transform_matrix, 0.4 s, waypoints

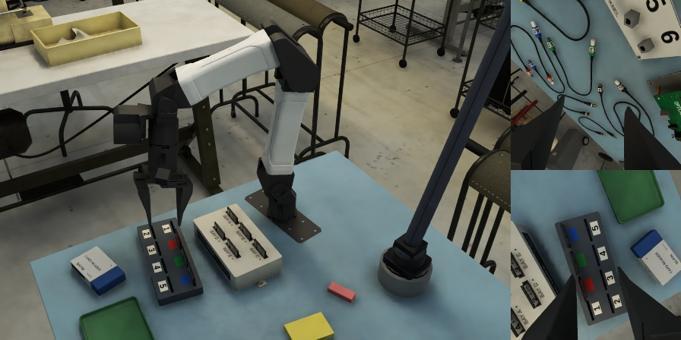R 341 -324 123, 28 24 -93, 90 -40 17, 53. L 339 312 137, 48 -7 -87, -47 82 -33, 75. Camera 682 386 817, -50 -63 -60, -78 63 -1
right matrix: 0.326 0.902 0.283 0.341 0.887 -0.396 0.237 -0.324 0.326 0.174 -0.929 0.123; gripper: 0.053
left matrix: -0.737 -0.475 0.481 0.339 -0.573 0.816 -0.073 0.312 -0.358 -0.330 -0.873 0.137; gripper: 0.075

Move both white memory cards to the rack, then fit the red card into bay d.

right matrix: -0.083 0.967 0.242 0.300 0.984 0.040 0.176 -0.314 0.160 0.252 -0.954 0.123
